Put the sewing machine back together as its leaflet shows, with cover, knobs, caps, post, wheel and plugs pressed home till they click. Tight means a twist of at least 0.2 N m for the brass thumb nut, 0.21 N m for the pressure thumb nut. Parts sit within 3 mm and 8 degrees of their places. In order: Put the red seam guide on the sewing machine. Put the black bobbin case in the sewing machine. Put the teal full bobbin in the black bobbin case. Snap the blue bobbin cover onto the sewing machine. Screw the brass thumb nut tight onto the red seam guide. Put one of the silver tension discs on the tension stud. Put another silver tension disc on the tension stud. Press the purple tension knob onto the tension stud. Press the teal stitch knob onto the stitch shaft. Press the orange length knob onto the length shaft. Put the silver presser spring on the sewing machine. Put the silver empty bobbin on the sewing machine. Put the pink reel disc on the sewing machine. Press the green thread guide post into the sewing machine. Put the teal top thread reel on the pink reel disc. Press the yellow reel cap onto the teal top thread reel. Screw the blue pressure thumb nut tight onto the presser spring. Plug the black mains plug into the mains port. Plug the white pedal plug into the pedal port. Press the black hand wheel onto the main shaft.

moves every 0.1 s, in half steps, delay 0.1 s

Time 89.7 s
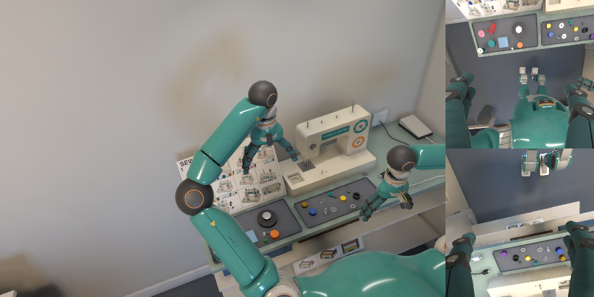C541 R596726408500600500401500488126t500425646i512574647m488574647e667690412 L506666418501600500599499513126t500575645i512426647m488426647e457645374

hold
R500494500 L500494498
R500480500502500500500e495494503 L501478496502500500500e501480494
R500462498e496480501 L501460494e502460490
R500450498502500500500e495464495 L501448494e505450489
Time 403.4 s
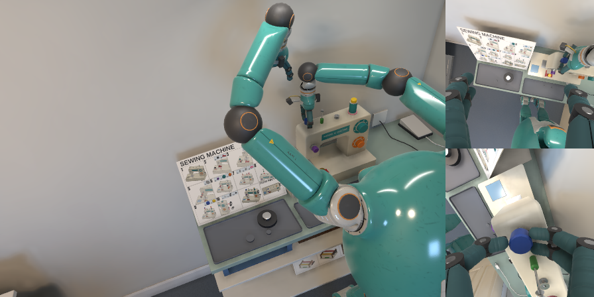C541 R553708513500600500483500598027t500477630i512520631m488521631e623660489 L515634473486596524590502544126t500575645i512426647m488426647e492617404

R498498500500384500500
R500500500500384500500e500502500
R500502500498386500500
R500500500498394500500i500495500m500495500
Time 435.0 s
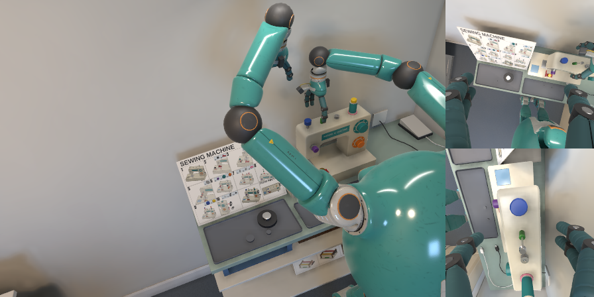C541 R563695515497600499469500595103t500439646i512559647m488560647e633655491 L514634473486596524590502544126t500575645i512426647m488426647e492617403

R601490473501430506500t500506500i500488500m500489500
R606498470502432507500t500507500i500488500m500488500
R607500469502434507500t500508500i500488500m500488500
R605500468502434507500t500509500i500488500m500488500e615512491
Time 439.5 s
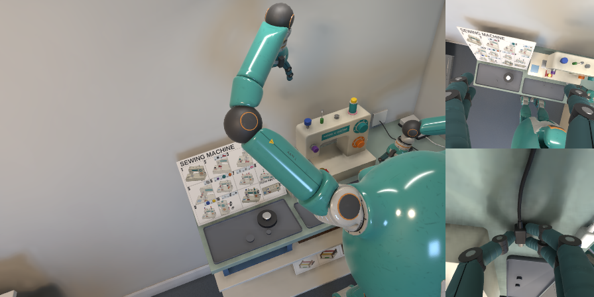C541 R634778494469595494543508410012t500486645i512516646m488515647e716699467 L515634473486596524590502544126t500575645i512426647m488426647e492617403

Ri500479491
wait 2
R500488502
R500472502
R500448502
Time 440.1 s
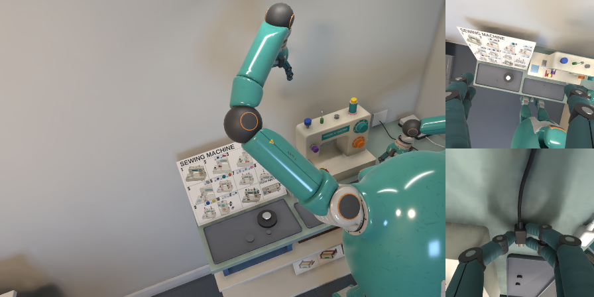C541 R634776495469595494543508410012t500486645i512516646m488515647e716699467 L515634473486596524590502544126t500575645i512426647m488426647e492617403

R501434506
R502436525500502500500
R502446550498504500500
R502464577496506499500
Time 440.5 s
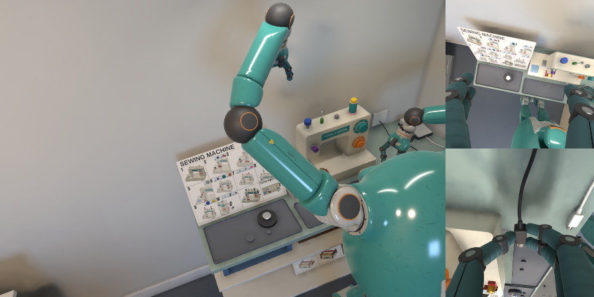C541 R635763498469595495542509410012t500486645i512516646m488515647e718692468 L515634472486596524590502544126t500575645i512426647m488426647e492617403

R503476597497506497500
R502482610495508497500
R501482614495508497500
R501484612497508497500
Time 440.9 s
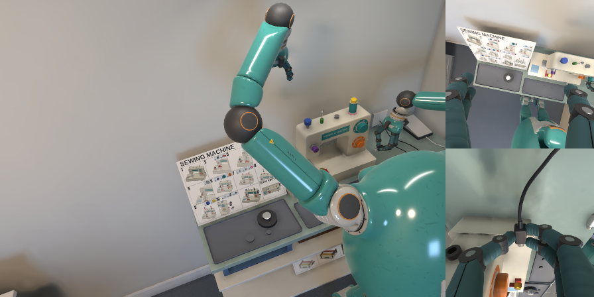C541 R635757523470595492536504407012t500486645i512516646m488515647e707694477 L515634473486596524590502544126t500575645i512426647m488426647e492617403

R503484604499508496500
R503488579499506496500
R502494550e466494522
R502498525500502498500
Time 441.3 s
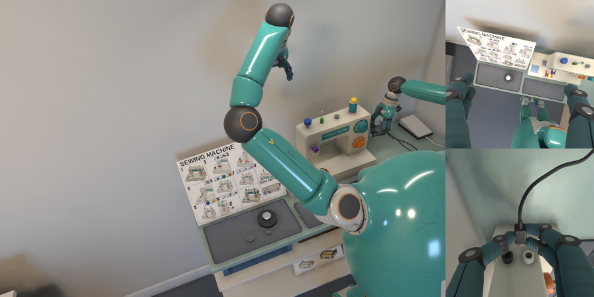C541 R635754540472596492533501406012t500486645i512516646m488515647e696694485 L514634473486596524590502544126t500575645i512426647m488426647e492617403

R501498511
R501500504
hold
hold
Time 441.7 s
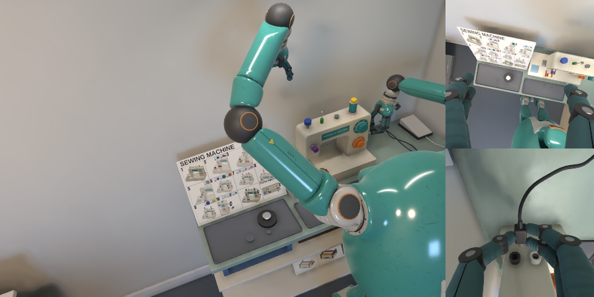C541 R635754542472596492532502405012t500486645i512516646m488515647e695694486 L515634473486596524590502544126t500575645i512426647m488426647e492617403

hold
R500500500
R496500499
R492500500
R489500501
R489498501
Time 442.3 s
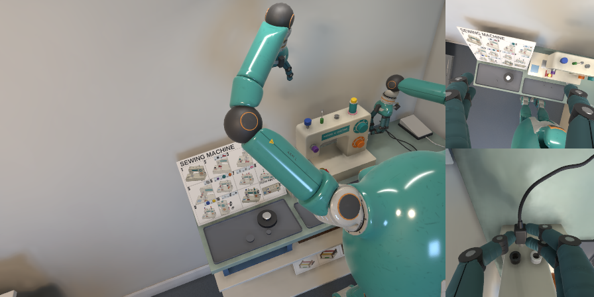C541 R634754542472596492532502405012t500486645i512516646m488515647e694694486 L515634473486596524590502544126t500575645i512426647m488426647e492617403

R489498501
R489500501
R489500501
R489500501
